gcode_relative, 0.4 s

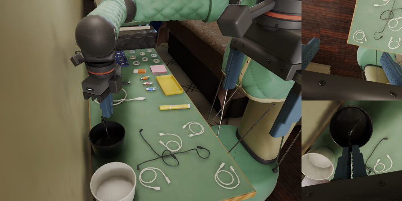R 746 232 151, 0 0 -100, -57 -82 0, 5. L 529 479 323, 0 0 -100, 0 -100 0, 110. Camera 751 686 514, -22 -78 -59, -97 26 1

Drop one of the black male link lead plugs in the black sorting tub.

T1 G91 G1 X-0.6 Y7.7 Z-57.6 A-0.1 B0.0 C0.2 S0.2
